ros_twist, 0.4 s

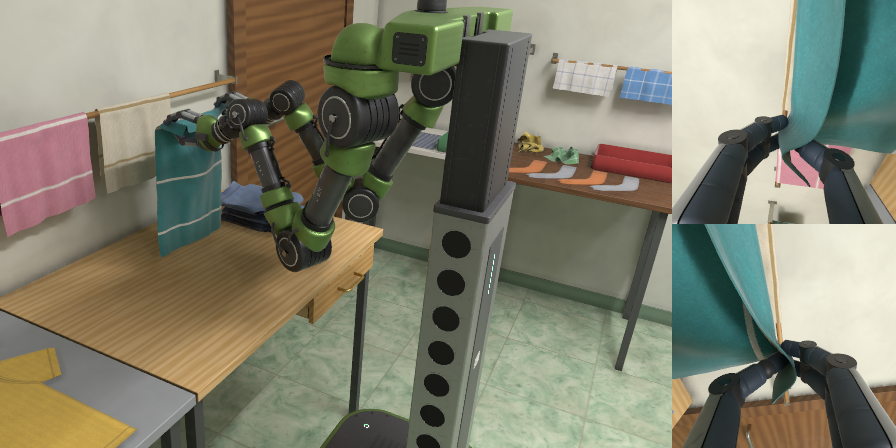R 656 -89 1226, 100 -5 5, -5 1 100, 0, tips 0 -3 141, 12 5 144, -12 6 145. L 659 110 1216, 100 5 6, 6 0 -100, 0, tips 0 4 145, 12 -4 147, -12 -5 147. Base. Camera -397 1257 1631, 41 -82 -41, -88 -46 5

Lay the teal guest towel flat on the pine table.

right_twist: {linear: {x: -0.074, y: 0.001, z: -0.084}, angular: {x: 0.01, y: 0.20, z: 0.00}}
right_gripper: {position: 0.000}
right_thumb: {thumb_x: 0.000, thumb_y: 0.000, thumb_z: 0.000}
right_index: {index_x: 0.000, index_y: 0.000, index_z: 0.000}
right_middle: {middle_x: 0.000, middle_y: 0.000, middle_z: 0.000}
left_twist: {linear: {x: -0.075, y: 0.001, z: -0.084}, angular: {x: -0.01, y: 0.17, z: 0.00}}
left_gripper: {position: 0.000}
left_thumb: {thumb_x: 0.000, thumb_y: 0.000, thumb_z: 0.000}
left_index: {index_x: 0.000, index_y: 0.000, index_z: 0.000}
left_middle: {middle_x: 0.000, middle_y: 0.000, middle_z: 0.000}
cmd_vel: {linear: {x: 0.000, y: 0.000}, angular: {z: 0.000}}
